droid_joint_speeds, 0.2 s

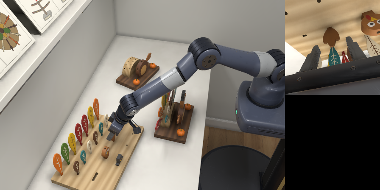R joints -28 75 44 -20 43 49, 702 286 87, 41 -5 -91, 13 99 0, 60. Torso joints 577. Base. Camera 377 1083 1096, 17 -72 -68, -97 -23 0

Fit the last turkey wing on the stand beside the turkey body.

[0.00, 0.11, -0.03, -0.05, -0.09, 0.06, 0.46, 0.000, 0.000, 0.000, 0.00]
